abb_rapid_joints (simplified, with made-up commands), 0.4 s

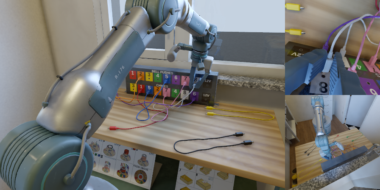R joints -4 49 60 11 65 -18, 754 93 114, 9 18 -98, -31 94 14, 11. Torso joints 67. Base. Camera -60 -317 460, 68 61 -40, 66 -75 -3
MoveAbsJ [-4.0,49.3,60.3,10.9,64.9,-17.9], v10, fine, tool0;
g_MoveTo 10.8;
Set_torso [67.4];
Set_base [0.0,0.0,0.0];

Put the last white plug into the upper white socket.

MoveAbsJ [-4.2,51.3,56.3,10.8,66.6,-17.3], v40, fine, tool0;
g_MoveTo 0.0;
Set_base [0.1,0.0,0.0];
